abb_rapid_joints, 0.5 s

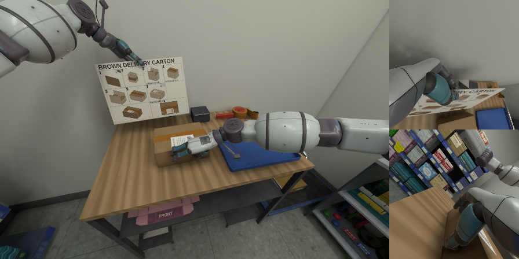R joints 113 49 -105 110 -29 28 79, 623 15 61, 19 51 -84, -30 84 45, 92, tips 22 2 153, 30 114 155, 6 114 154. L joints 129 37 -85 51 115 -74 54, 961 226 397, -18 -79 -59, -85 -18 50, 0, tips 21 -47 153, 32 -62 154, 7 -67 154. Torso joints 431. Base. Camera 225 -5 537, 79 -4 -61, -6 -100 0
T_ROB_R: MoveAbsJ [113.0,49.1,-105.2,109.9,-28.6,28.4,78.8], vmax, fine, tool0;
T_ROB_R: g_MoveTo 92.0;
T_ROB_R: Set_thumb [21.8,1.7,153.2];
T_ROB_R: Set_index [29.7,114.1,154.5];
T_ROB_R: Set_middle [5.7,114.1,154.5];
T_ROB_L: MoveAbsJ [129.3,36.5,-84.5,51.0,114.7,-74.3,54.0], vmax, fine, tool0;
T_ROB_L: g_MoveTo 0.0;
T_ROB_L: Set_thumb [20.7,-46.5,152.9];
T_ROB_L: Set_index [32.0,-62.2,154.0];
T_ROB_L: Set_middle [6.9,-66.6,153.8];
Set_torso [430.6];
Set_base [0.0,0.0,0.0];

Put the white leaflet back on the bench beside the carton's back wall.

T_ROB_R: MoveAbsJ [112.1,44.1,-103.1,101.8,-27.1,31.1,78.6], vmax, fine, tool0;
T_ROB_R: g_MoveTo 91.7;
T_ROB_R: Set_thumb [21.0,1.8,153.2];
T_ROB_R: Set_index [29.7,114.3,154.5];
T_ROB_R: Set_middle [5.6,113.8,154.4];
T_ROB_L: MoveAbsJ [129.3,36.5,-84.5,50.9,114.7,-74.5,54.0], vmax, fine, tool0;
T_ROB_L: Set_thumb [28.9,-73.6,141.8];
T_ROB_L: Set_index [28.9,-45.8,146.2];
T_ROB_L: Set_middle [6.9,-57.1,149.4];
Set_base [0.0,0.1,0.0];
